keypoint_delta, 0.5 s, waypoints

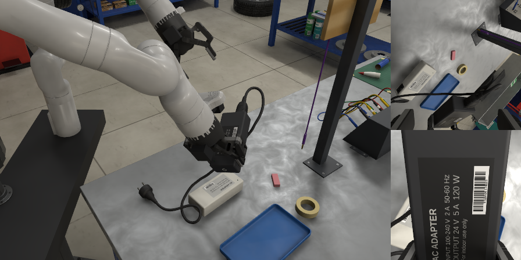R 68 544 588, 45 87 19, 85 -35 -39, 64. L 7 425 825, 58 72 -37, 79 -60 8, 85. Camera 730, 0 61 79, 100 0 0

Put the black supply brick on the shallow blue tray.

R499499500536475529468522475 L470488534516478516531495508
